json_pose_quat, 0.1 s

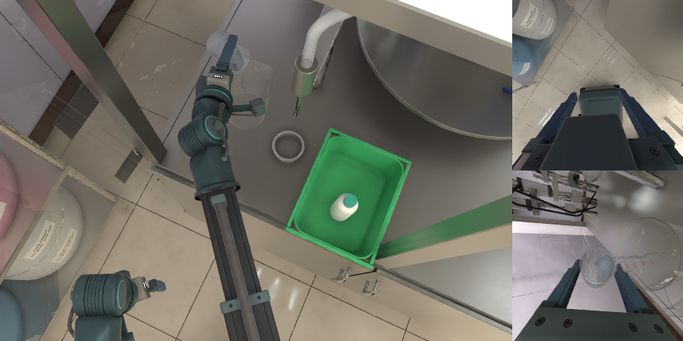R 938 -343 1004, 78 -47 -42, -35 22 -91, 59. L 559 -2 866, 0 0 -100, 0 -100 0, 80. Camera 480 -226 1791, 26 -10 -96, -35 -94 0
{"right": {"position": [0.938, -0.343, 1.004], "rotation": [0.267, -0.412, 0.733, -0.470], "gripper": 0.059}, "left": {"position": [0.559, -0.002, 0.866], "rotation": [0.000, -1.000, 0.000, 0.001], "gripper": 0.080}}

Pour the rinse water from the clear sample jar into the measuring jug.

{"right": {"position": [0.935, -0.345, 1.005], "rotation": [0.301, -0.362, 0.759, -0.450], "gripper": 0.053}, "left": {"rotation": [0.000, -1.000, 0.000, 0.000]}}
